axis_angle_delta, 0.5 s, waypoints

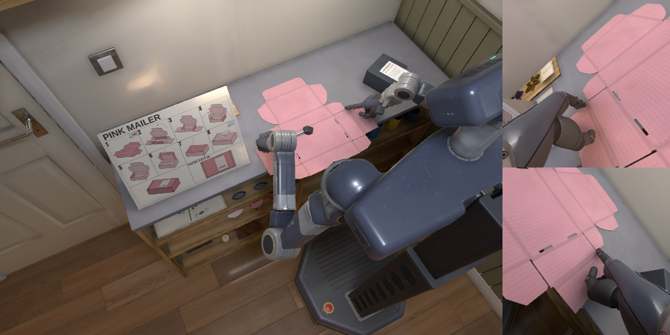R 410 -192 844, -24 -9 -97, 91 33 -25, 0, tips 28 83 88, 30 149 90, 6 40 64, -9 38 58, -21 38 54. L 440 209 861, -12 0 -99, -99 0 12, 57, tips 15 -34 124, 19 -103 125, 2 -110 125, -9 -37 58, -21 -38 54. Base. Camera -131 515 1961, 44 -17 -88, -42 -91 -4

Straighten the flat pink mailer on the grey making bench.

right position: 1.2 -0.8 2.3; rotation: 0.08 -0.23 0.97 4.2; thumb: 0.0 0.0 0.0; index: -0.6 -0.1 0.1; middle: 0.0 0.0 0.0; ring: 0.0 0.0 0.0; little: 0.0 0.0 0.1
left position: -0.5 -2.2 1.8; rotation: 0.06 1.00 -0.02 0.5; gripper: 5.4; thumb: 0.0 0.0 0.0; index: 0.5 -0.4 -0.1; middle: 0.0 0.6 0.1; ring: 0.0 0.0 0.0; little: 0.1 0.0 0.0
base: 0.0 0.0 0.0
